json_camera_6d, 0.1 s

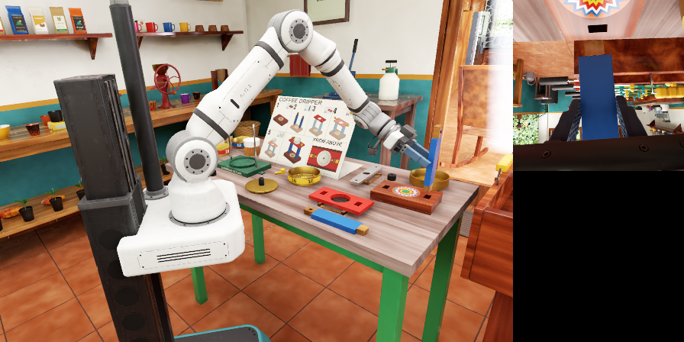R 495 -30 916, 65 65 -38, 68 -27 68, 43. Base. Camera 477, -6 -93 -36
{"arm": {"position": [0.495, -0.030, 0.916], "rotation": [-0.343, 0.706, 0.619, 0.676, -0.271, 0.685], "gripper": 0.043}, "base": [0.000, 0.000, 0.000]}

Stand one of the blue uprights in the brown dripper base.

{"arm": {"position": [0.498, -0.025, 0.921], "rotation": [-0.311, 0.701, 0.642, 0.673, -0.315, 0.669], "gripper": 0.031}, "base": [0.000, 0.000, 0.000]}
